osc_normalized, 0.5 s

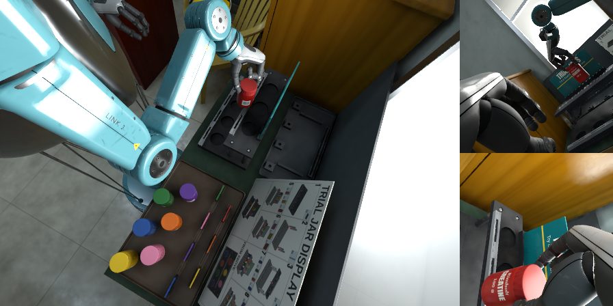R 390 -225 1106, -5 -25 -97, 98 -19 -1, 29, tips 15 17 124, 16 76 125, 6 45 63. L 246 141 1080, 42 -51 -75, -48 57 -67, 22, tips 15 -28 125, 21 -65 125, 4 -65 126. Base. Camera 85 -481 1578, 27 24 -93, 79 -61 7

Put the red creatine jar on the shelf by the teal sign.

[0.637, 0.018, -0.121, 0.004, 0.001, 0.181, 0.72, 0.000, 0.000, 0.000, 0.000, 0.000, 0.000, 0.000, 0.000, 0.000, 0.000, 0.000, 0.000, 0.000, 0.000, 0.000, 0.55, 0.000, 0.000, 0.000, 0.000, 0.000, 0.000, 0.000, 0.000, 0.000, 0.000, 0.000, 0.000]
